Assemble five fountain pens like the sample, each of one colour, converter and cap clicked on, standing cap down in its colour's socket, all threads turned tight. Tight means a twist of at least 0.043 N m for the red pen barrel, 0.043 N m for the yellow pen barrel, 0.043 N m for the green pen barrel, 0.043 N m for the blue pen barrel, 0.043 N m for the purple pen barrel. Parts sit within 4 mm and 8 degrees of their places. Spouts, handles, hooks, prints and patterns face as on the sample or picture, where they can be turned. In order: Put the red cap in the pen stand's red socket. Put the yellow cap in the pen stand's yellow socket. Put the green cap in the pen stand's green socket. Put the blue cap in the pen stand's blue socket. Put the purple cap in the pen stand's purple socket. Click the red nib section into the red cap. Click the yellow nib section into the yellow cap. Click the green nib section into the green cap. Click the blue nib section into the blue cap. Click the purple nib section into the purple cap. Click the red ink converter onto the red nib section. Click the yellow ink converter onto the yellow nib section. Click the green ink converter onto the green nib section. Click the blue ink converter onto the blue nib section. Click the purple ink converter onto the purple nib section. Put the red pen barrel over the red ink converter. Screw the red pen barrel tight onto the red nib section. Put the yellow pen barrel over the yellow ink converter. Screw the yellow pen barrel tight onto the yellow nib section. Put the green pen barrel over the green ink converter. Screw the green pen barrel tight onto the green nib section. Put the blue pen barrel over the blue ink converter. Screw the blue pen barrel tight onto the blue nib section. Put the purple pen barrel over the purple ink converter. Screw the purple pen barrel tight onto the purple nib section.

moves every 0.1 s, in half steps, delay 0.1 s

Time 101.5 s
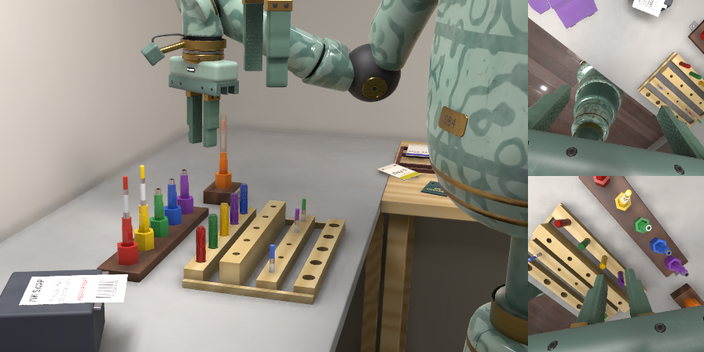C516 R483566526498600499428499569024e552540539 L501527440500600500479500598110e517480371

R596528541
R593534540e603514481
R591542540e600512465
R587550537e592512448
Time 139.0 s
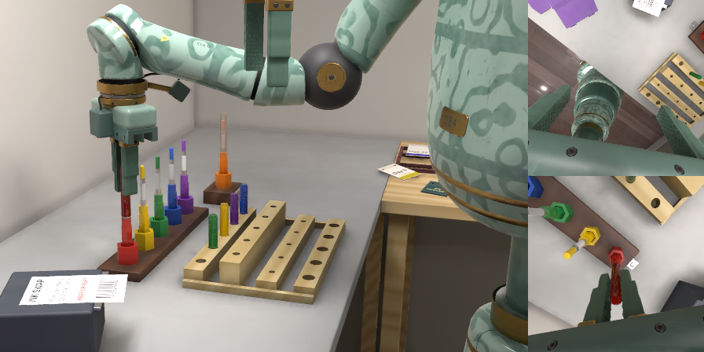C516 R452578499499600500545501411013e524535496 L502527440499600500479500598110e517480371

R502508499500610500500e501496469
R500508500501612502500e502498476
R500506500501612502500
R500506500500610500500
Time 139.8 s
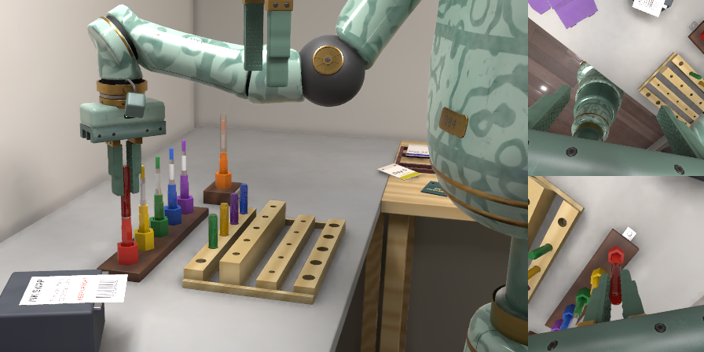C516 R452578499499600500413499450013e523531484 L501527440499600500479500598110e517480371

R500506500500610500500e501500502
R498506501500610500500e500500500
R498506501500610500500e499500498
R499506503500612500500e502502503
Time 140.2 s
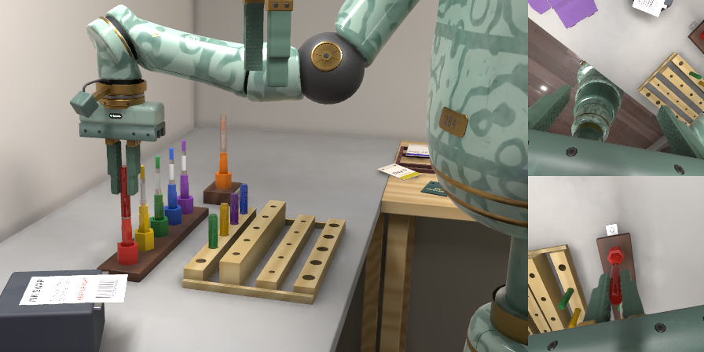C516 R451578499499600500408499538013e522530483 L502527440499600500479500598110e517480371

R499506503500612500500
R499506503500610500500e502502503
R501506502500610500500
R501506502500610500500e501500497
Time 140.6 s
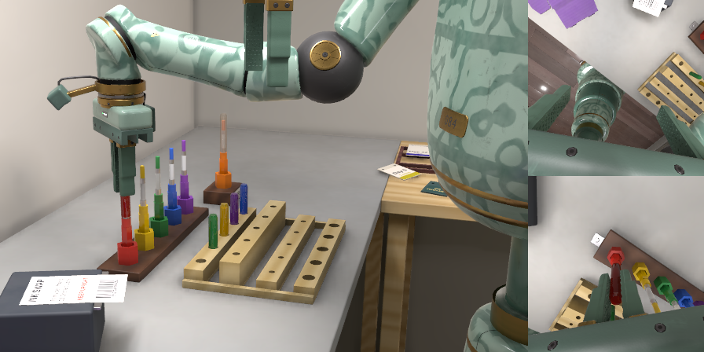C516 R451578499499600500455500589013e522530483 L501527440499600500479500598110e517480371

R501506502500608500500e502502503
R501506502500596500500
R501506502500576500500
R500506500500544500500
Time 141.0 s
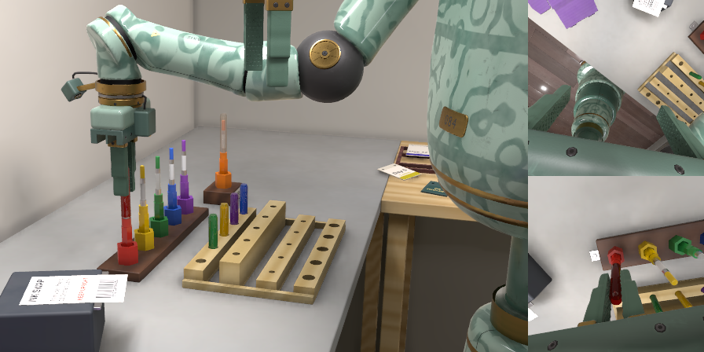C516 R451578499499600500532500595013e522529482 L501527440499600500479500598110e517480371

hold
hold
hold
R501506502500500500510
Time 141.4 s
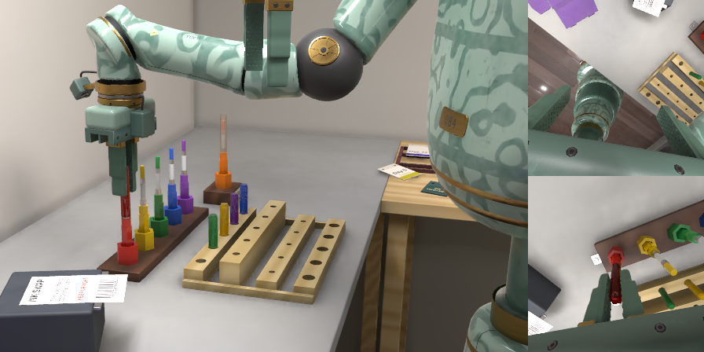C516 R451578499499600500538500592013e522529481 L501527440499600500479500598110e517480371

R501506502500500500509
hold
hold
R502496499500492500500
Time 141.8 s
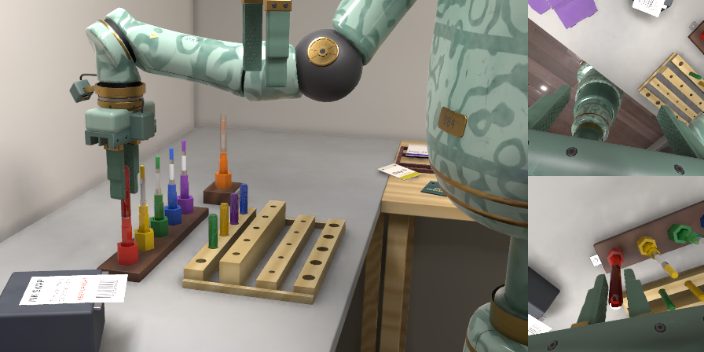C516 R451579500499600500538500592022e522529481 L501527440500600500479500598110e517480371

R499492498500478500500e502504508
R500492500500450500500e504508514
R501496502500418500500e506510518
R502498499500398500500
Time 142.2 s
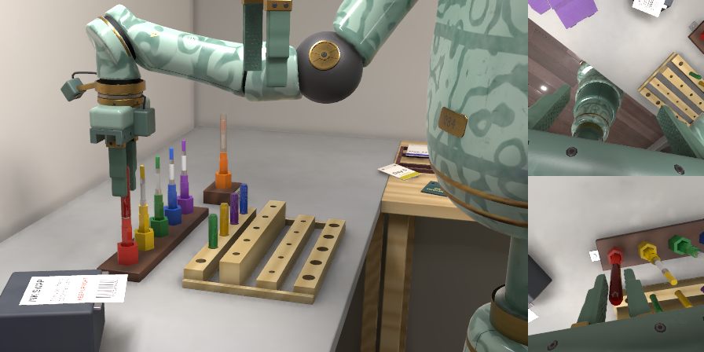C516 R451578499499600500503500600022e522531484 L501527440500600500479500598110e517480371

R502498499500390500500
R502500499500388500500e506514529
R500500500500390500500
R500500500500390500500
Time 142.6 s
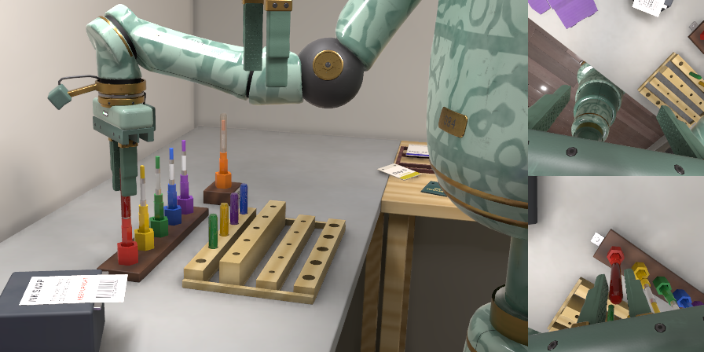C516 R451578499499600500429499571022e523533489 L501527440500600500479500598110e517480371

R502500499500390500500e505510536
R502498499500390500500
R503498501500390500500
R503500501500390500500e502508543
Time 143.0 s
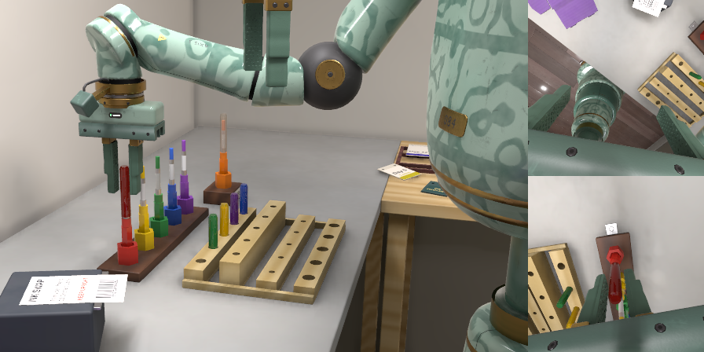C516 R451578499499600500400499497022e524535497 L501527440499600500479500598110e517480371

R502500499500390500500
R500500500500390500500
R502500499500390500500
R503498501500390500500e496496549
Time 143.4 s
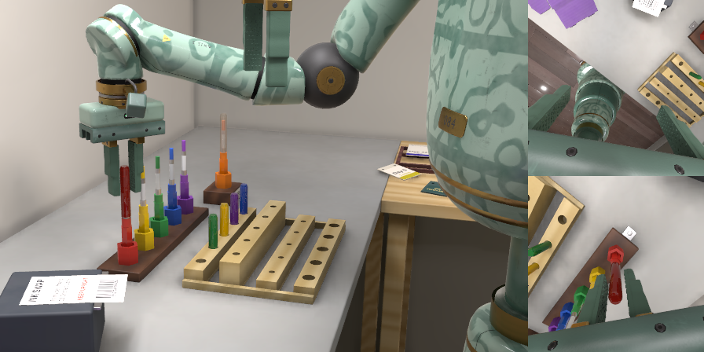C516 R452578499499600501434500425022e524536506 L501527440499600500479500598110e517480371

R501498502499390498500
R501500502499390498500e496496528
R500500500500390500500e500500507
R502498499500390500500e503502501
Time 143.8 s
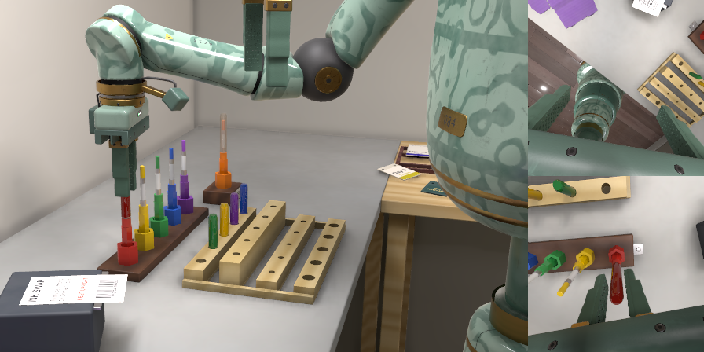C516 R452578499499600500510500401022e523535512 L501527440500600500479500598110e517480371

R501498502500390500500e502500499
R501500502500390500500e501502497
R500500500500390500500e500500500
R500498500500390500500e499500503
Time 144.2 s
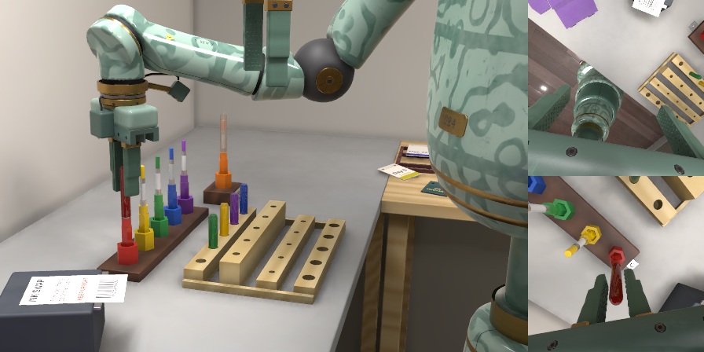C516 R452578499499600500579501439022e523535512 L501527440500600500479500598110e517480371

R500498500500390500500e499498503
R500498500500390500500e498500501
R500498500502390499500
R500498500502390499500
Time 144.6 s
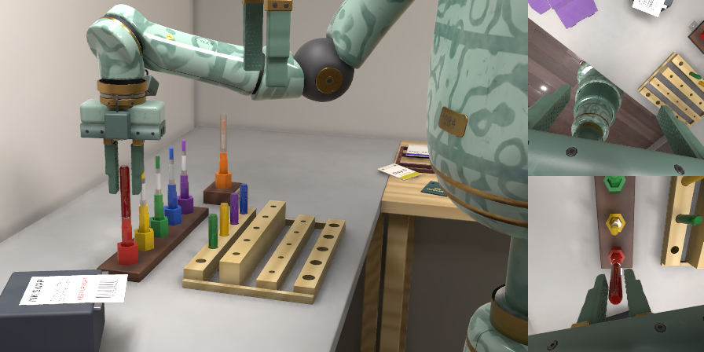C516 R452578499499600500600501506022e523535513 L501527440499600500479500598110e517480371

R500500500500390500500
R500500500499398498500
R500498500499414498500
R501498502500442500500
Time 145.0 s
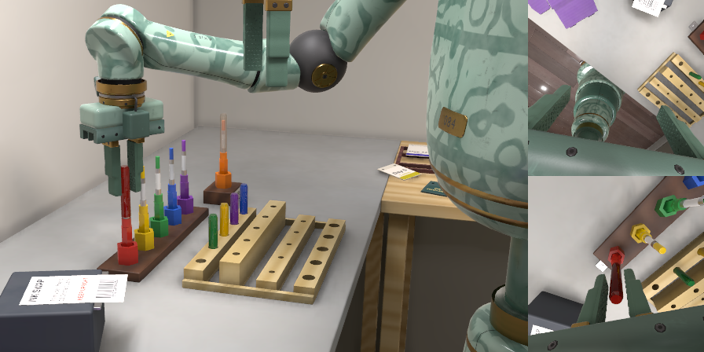C516 R451578499499600500567500574022e521533520 L501527440499600500479500598110e517480371

R502500499500474500500
R502500499
R500498500500500500500
hold
R500498500500500500488
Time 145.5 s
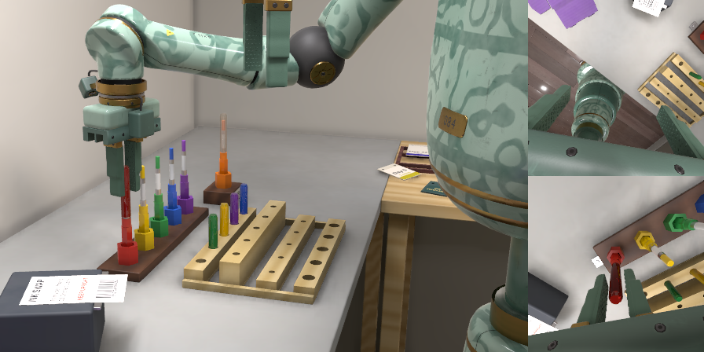C516 R452578499499600500552500586022e521531522 L501527440500600500479500598110e517480371

hold
hold
R502500499500500500496
R502500499500508500496
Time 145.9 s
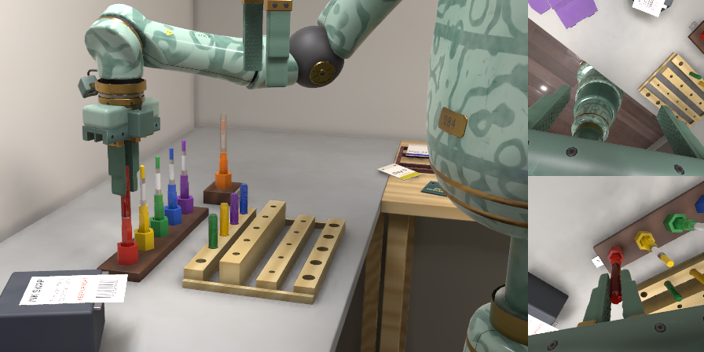C516 R451578499499600500552500586013e520531522 L501527440500600500479500598110e517480371

R502500499500524500504
R501500502500550500500
R501500502498582501500
R502502499498602501500
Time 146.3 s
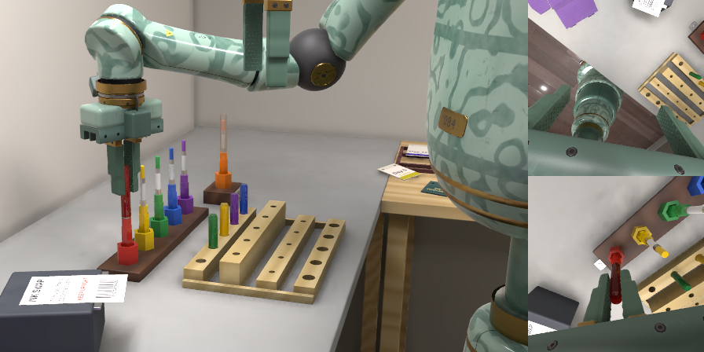C516 R452578499499600500579501561013e522533519 L501527440500600500479500598110e517480371

R502502499501608502500
R502504499500610500500
R500504500500610500500
R500504500500610500500
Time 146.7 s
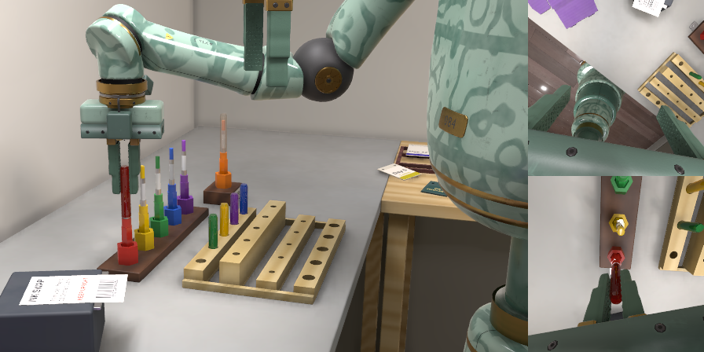C516 R452578499499600500600501495013e523535512 L501527440499600500479500598110e517480371

R500506500501610502500
R502506499501610502500
R500508500499610503500
R500508500498610501500
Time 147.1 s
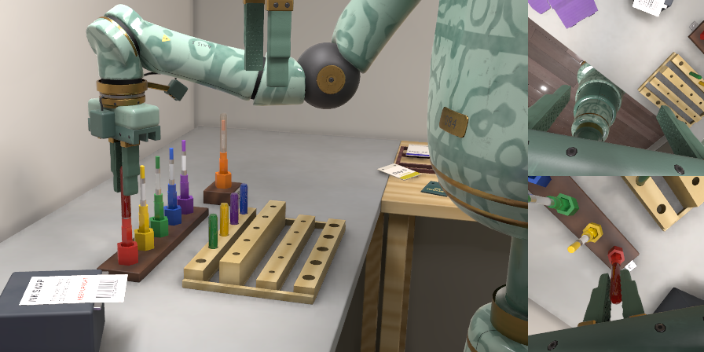C516 R452578499499600500556501417013e524535500 L502527440499600500479500598110e517480371

R500508500500610500500
R500508500500610500500e501494462
R500508500501610502500e501494467
R500508500501610502500
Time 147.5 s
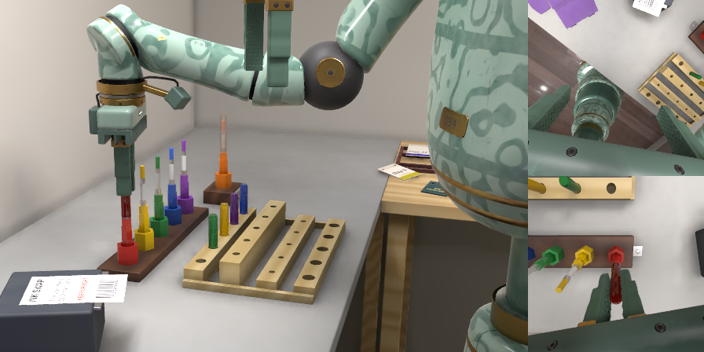C516 R452578499499600500488500401013e524534493 L502527440499600500479500598110e517480371

R500508500500608500500
R498508501500608500500
R498508501500610500500
R498508501500610500500
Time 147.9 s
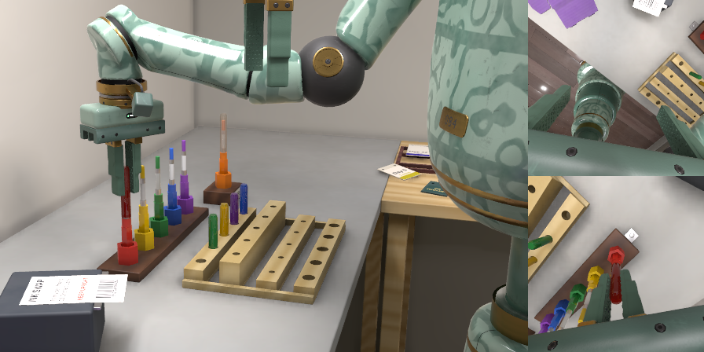C516 R452578499499600500414499449013e523531484 L502527440499600500479500598110e517480371

R498508501501610502500e501500495
R500508500501610502500e504504502
R499508503500610500500e503502501
R499508503500610500500e500500500
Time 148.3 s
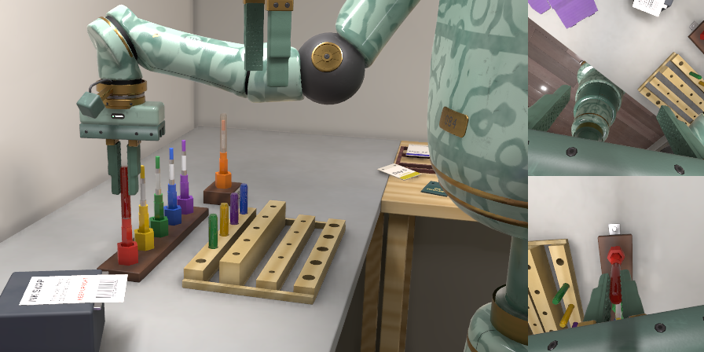C516 R452578499499600500404499528013e522530483 L502527440499600500479500598110e517480371

R499508503500610500500e501500497
R499508503500610500500e504502502
R499506503500610500500e502500499
R499506503500610500500e504502502
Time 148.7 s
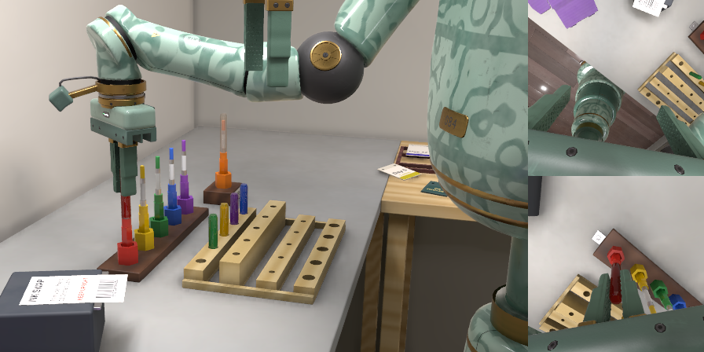C516 R451578499499600500455500589013e522530483 L501527440499600500479500598110e517480371

R501506502500610500500e503502501
R501506502500602500500
R501506502500586500500
R501506502500560500500
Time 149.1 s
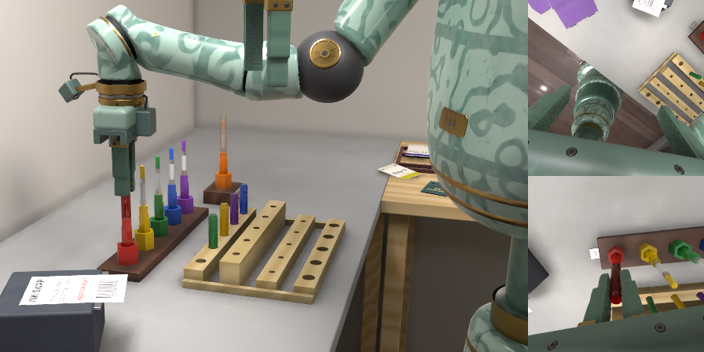C516 R451578499499600500527500596013e522529481 L501527440499600500479500598110e517480371

R501506502500528500500
hold
hold
R500506500500498500510
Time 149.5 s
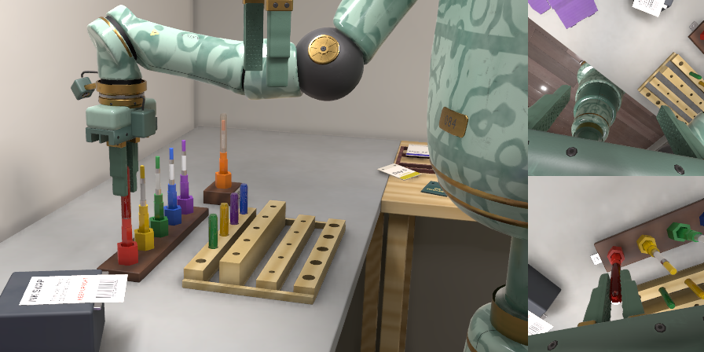C516 R451578499499600500539501592013e522529480 L501527440499600500479500598110e517480371

R500506500500498500509
hold
hold
R501496502501498502500
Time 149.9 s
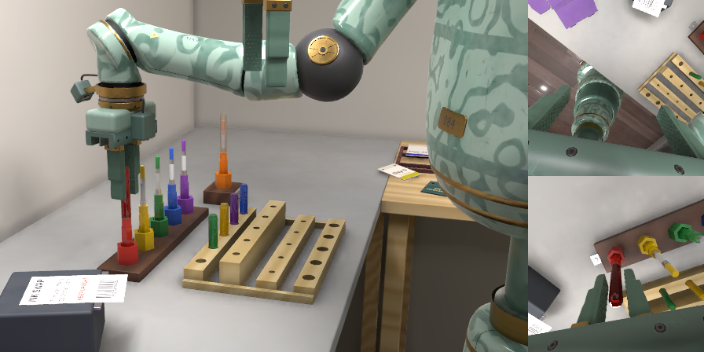C516 R451579499499600500539501592022e522529481 L501527440500600500479500598110e517480371

R501494502501484502500e505510516
R500492500500464500500e506514529
R500494500502434499500e504514530
R500498500500406500500
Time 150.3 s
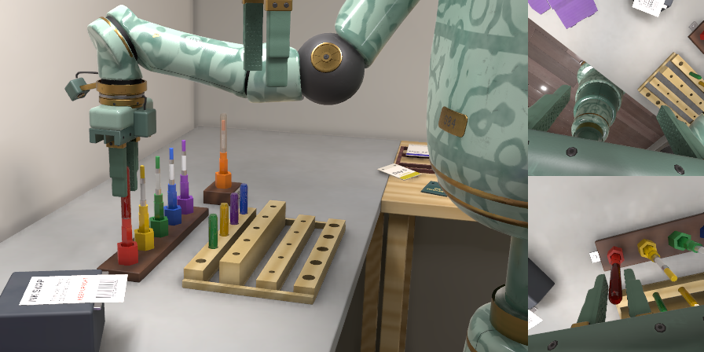C516 R451578499499600501512500599022e523531485 L501527440499600500479500598110e517480371

R502500499500392500500
R500498500500390500500e502512531
R502500499500390500500
R503500501500390500500
